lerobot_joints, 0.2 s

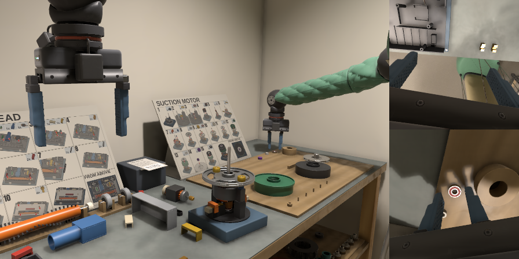R joints 51 42 -58 48 66 -73 53, 893 -602 858, 0 0 -100, -79 -61 0, 34. L joints 50 86 -72 138 71 -77 54, 457 406 1107, 0 0 -100, 0 -100 0, 110. Torso joints 931. Base. Camera -29 580 1204, 77 -61 -18, -62 -79 1
{"right_j1.pos": 50.5, "right_j2.pos": 41.9, "right_j3.pos": -58.0, "right_j4.pos": 48.1, "right_j5.pos": 66.4, "right_j6.pos": -73.5, "right_j7.pos": 53.5, "right_grip.pos": 31, "left_j1.pos": 49.7, "left_j2.pos": 85.6, "left_j3.pos": -72.4, "left_j4.pos": 138.2, "left_j5.pos": 70.6, "left_j6.pos": -77.3, "left_j7.pos": 54.4, "left_grip.pos": 100, "t1.pos": 930.9, "forward.pos": 0.0, "left.pos": 0.0, "turn_left.pos": 0.0}

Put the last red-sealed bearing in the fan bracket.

{"right_j1.pos": 50.1, "right_j2.pos": 41.2, "right_j3.pos": -57.9, "right_j4.pos": 46.8, "right_j5.pos": 66.1, "right_j6.pos": -72.5, "right_j7.pos": 52.9, "right_grip.pos": 31, "left_j1.pos": 49.7, "left_j2.pos": 85.6, "left_j3.pos": -72.4, "left_j4.pos": 138.3, "left_j5.pos": 70.6, "left_j6.pos": -77.2, "left_j7.pos": 54.4, "left_grip.pos": 100, "t1.pos": 931.0, "forward.pos": 0.0, "left.pos": -0.1, "turn_left.pos": 0.0}
